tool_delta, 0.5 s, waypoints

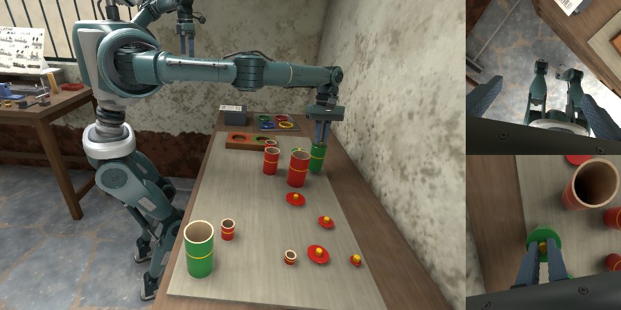R 313 361 727, 0 97 -23, -100 0 -3, 12. L -198 161 1156, 0 100 0, 44 0 -90, 110. Base. Camera 1321, 2 51 86, 100 -4 0

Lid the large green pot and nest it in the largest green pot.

R559520398500500500488 L500500500 B500500500
